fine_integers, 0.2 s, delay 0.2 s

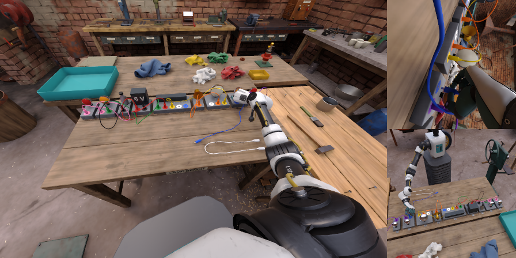R 628 -602 863, 68 -55 -49, 64 76 3, 2, tips 17 34 106, 18 57 108, 6 45 62, -10 43 56, -22 42 51. Base. Camera 100 -37 1390, 57 -27 -78, -39 -92 3
62813,-60184,86348,7422,19771,-3882,199,1731,3398,10617,1837,5708,10818,615,4485,6211,-1005,4261,5596,-2222,4160,5095,0,0,0

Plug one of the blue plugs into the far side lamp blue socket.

62704,-60180,85334,7425,19787,-3876,19,1819,4045,10324,1936,5056,10439,613,4488,6204,-1021,4278,5582,-2194,4159,5086,-13,19,1
